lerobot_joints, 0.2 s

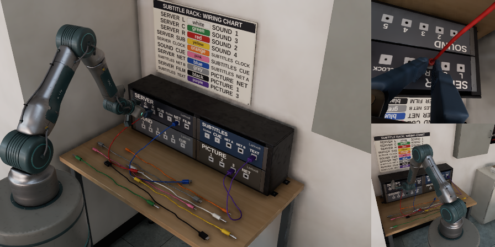R joints 0 43 115 8 -35 8, 717 -15 179, 83 -7 -55, 19 97 16, 12. Torso joints 232. Base. Camera -738 -980 1170, 76 40 -52, 46 -89 -1
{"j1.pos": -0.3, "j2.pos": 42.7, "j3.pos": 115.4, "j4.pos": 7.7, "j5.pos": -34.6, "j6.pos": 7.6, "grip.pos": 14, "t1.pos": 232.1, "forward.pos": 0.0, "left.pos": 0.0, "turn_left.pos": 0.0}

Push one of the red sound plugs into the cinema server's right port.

{"j1.pos": 0.0, "j2.pos": 43.6, "j3.pos": 113.3, "j4.pos": 7.1, "j5.pos": -34.4, "j6.pos": 7.7, "grip.pos": 8, "t1.pos": 232.1, "forward.pos": 0.2, "left.pos": -0.1, "turn_left.pos": 0.0}
